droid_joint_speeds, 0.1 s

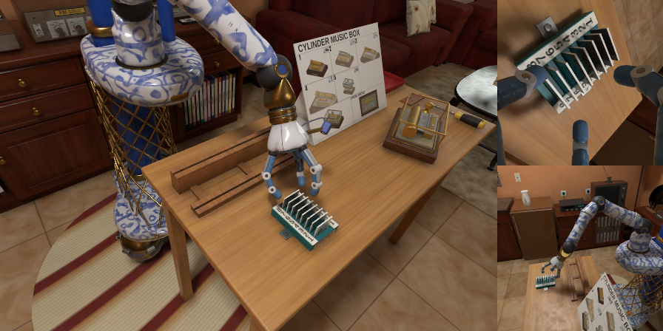R joints 18 58 43 91 -95 38 135, 709 72 86, 57 -8 -82, 43 -82 38, 74, tips 0 -45 147, 39 22 147, -39 23 146. Torso joints 537. Base. Camera 977 -314 555, -56 49 -67, 61 79 7

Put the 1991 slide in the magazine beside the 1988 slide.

[0.29, -0.38, 0.38, 0.33, 0.26, 0.20, -0.17, 0.47, 0.000, 0.000, 0.000, 0.000, 0.000, 0.000, 0.000, 0.000, 0.000, -0.013, 0.000, 0.000, 0.00]
